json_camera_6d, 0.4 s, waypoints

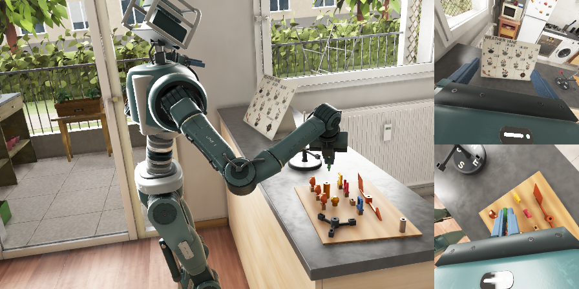R 363 50 1205, 25 62 74, 94 4 -35, 6. L -82 -413 1902, 97 14 22, 16 32 -93, 110. Base. Camera 612, -9 -94 -33
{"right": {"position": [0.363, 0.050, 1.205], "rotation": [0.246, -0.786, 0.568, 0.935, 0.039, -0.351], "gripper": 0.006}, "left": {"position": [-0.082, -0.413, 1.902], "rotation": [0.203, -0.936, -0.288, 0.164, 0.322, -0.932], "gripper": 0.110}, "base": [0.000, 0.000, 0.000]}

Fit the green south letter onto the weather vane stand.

{"right": {"position": [0.289, 0.004, 1.312], "rotation": [0.568, -0.741, 0.358, 0.689, 0.190, -0.699], "gripper": 0.000}, "left": {"position": [-0.082, -0.413, 1.902], "rotation": [0.203, -0.936, -0.288, 0.164, 0.322, -0.932], "gripper": 0.110}, "base": [0.000, 0.000, 0.000]}
